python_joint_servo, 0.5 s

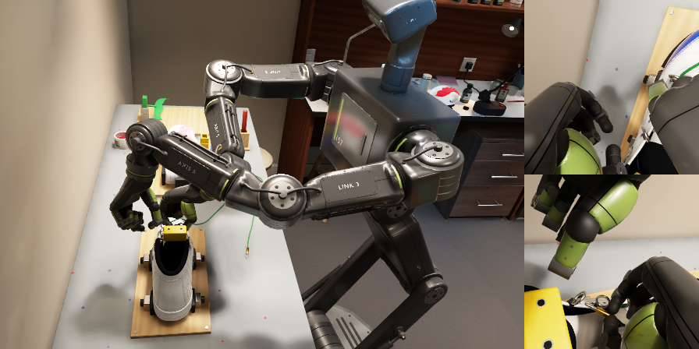R joints 92 6 -107 91 55 -93 145, 530 1 951, 22 16 -96, 63 -77 2, 0, tips 17 37 106, 19 53 108, 6 45 64, -10 42 58, -21 41 53. L joints 77 -4 -57 47 44 -99 -5, 589 38 988, -26 51 -82, -69 50 53, 6, tips 17 -32 106, 18 -63 108, 6 -43 74, -10 -40 66, -21 -39 60. Torso joints 451. Base. Camera 655 782 1657, -33 -76 -56, -94 32 11
right.servo_j([1.610, 0.111, -1.860, 1.593, 0.969, -1.631, 2.524])
right.gripper.move(0.000)
right.move_thumb(0.017, 0.037, 0.106)
right.move_index(0.019, 0.053, 0.108)
right.move_middle(0.006, 0.045, 0.064)
right.move_ring(-0.010, 0.042, 0.058)
right.move_little(-0.021, 0.041, 0.053)
left.servo_j([1.344, -0.062, -0.996, 0.818, 0.763, -1.723, -0.086])
left.gripper.move(0.006)
left.move_thumb(0.017, -0.032, 0.106)
left.move_index(0.018, -0.063, 0.108)
left.move_middle(0.006, -0.043, 0.074)
left.move_ring(-0.010, -0.040, 0.066)
left.move_little(-0.021, -0.039, 0.060)
torso.move(0.451)
base.move(0.000, 0.000, 0.000)

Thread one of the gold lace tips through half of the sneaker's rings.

right.servo_j([1.589, 0.121, -1.872, 1.615, 0.870, -1.594, 2.625])
right.move_thumb(0.018, 0.040, 0.105)
right.move_index(0.019, 0.050, 0.106)
right.move_ring(-0.011, 0.041, 0.058)
right.move_little(-0.021, 0.041, 0.052)
left.servo_j([1.319, -0.031, -1.065, 0.913, 0.788, -1.735, -0.004])
left.move_index(0.017, -0.063, 0.108)
left.move_middle(0.006, -0.044, 0.074)
